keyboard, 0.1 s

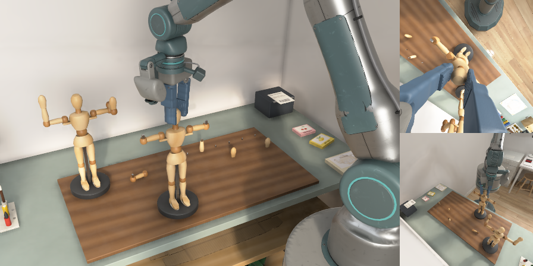R -71 533 966, -2 100 -1, -55 -2 -84, 29. Camera 844, 0 51 86, 100 0 0

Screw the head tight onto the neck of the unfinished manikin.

> a2 w2 e12 x6
